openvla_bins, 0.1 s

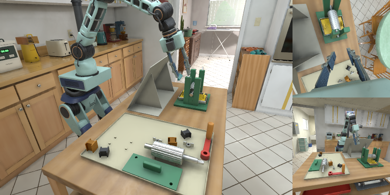R 175 -125 820, 38 82 42, 86 -14 -49, 47. Base. Camera 487, -3 -90 -44

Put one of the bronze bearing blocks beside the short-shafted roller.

118 138 112 125 125 133 86 128 128 128
